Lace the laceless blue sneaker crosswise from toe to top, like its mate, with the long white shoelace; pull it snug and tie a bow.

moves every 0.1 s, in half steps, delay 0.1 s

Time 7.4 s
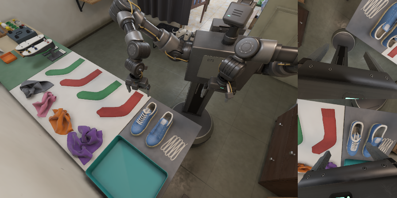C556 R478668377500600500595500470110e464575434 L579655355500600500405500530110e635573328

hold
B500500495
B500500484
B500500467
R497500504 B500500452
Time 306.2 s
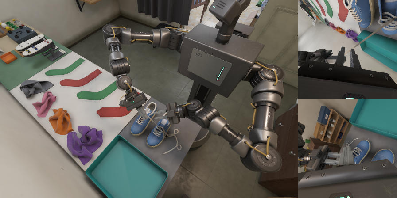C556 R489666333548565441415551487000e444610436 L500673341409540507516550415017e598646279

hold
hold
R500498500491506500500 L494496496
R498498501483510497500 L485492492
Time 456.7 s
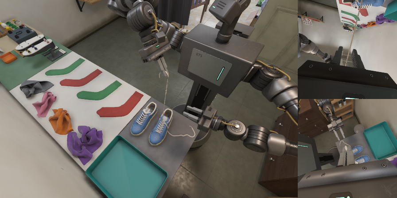C556 R512601348538582457426499433001e464568436 L537649337418516556444499417030e651627272

L453400521509484513500
L452400520509484513500
L457410517508486512500
L464424513505488511500e454460503
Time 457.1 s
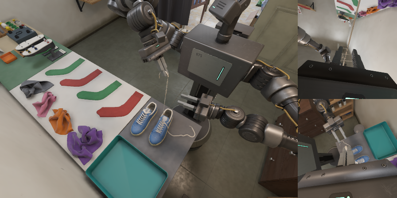C556 R512601348538582457426499433001e464568436 L527630341412506547453499412030e641621271

L474444511504490509500e466466504
L482462509
L491480504502496504500
L497492499501498502500
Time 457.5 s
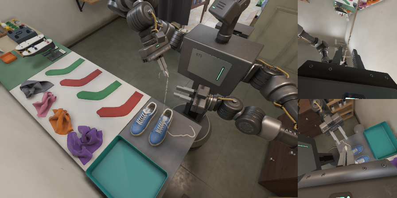C556 R512601349538582457426499433001e464568436 L522619343410501543457499410030e633614271

hold
hold
R500500500 L500500500
L495500503
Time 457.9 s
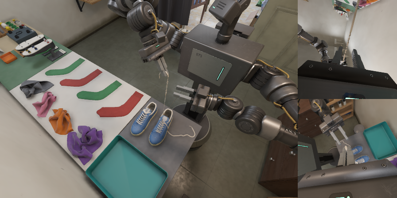C556 R512601348538582457426499433001e464568436 L522619343409500542458500409030e633614271

L489500505
L480500510
L470500515
L464500518
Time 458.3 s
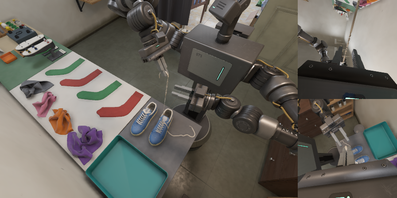C556 R512601348538582457426499433001e464568436 L520619344409500542458500409030e630614271

L462500521
L466500517
L473500513
L484500508
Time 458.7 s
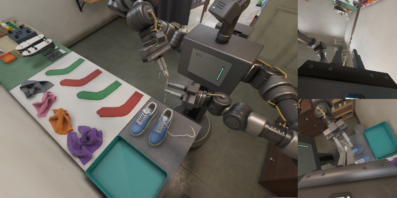C556 R512601349538582457426499433001e464568436 L513619348409500542458500409030e621614272

hold
hold
hold
L500498500500500500470
hold
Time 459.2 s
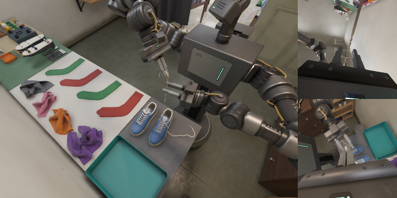C556 R512601348538582457426499433001e464568436 L511619348409500542458500409030e618614273

hold
hold
hold
hold
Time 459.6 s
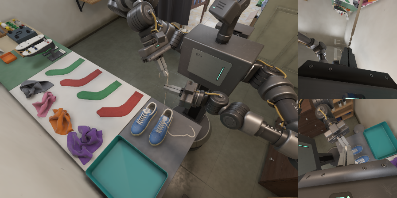C556 R512601348538582457426499433001e464568436 L511619348409500542458500409001e618613273

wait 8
R495504503
R488510508
R479518513
R474526515
R470536517
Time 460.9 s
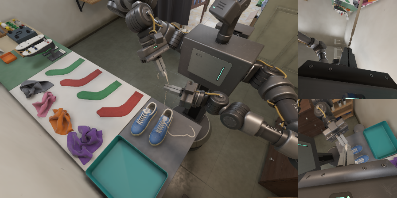C556 R510603350538582457426499433001e463569438 L511619348409500542458500409001e618613273

R469542518502500499517
R472546516
R478542513
R487534509
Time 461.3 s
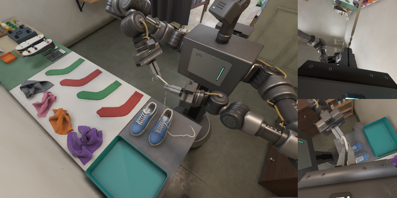C556 R504611353539582457426500433012e458575441 L511619348409500542458500409001e618613273

R492524506
R496518502 L501500497499500498500
R498514501 L500502496498500496500
R500514504501498502500 L496504488496498491500
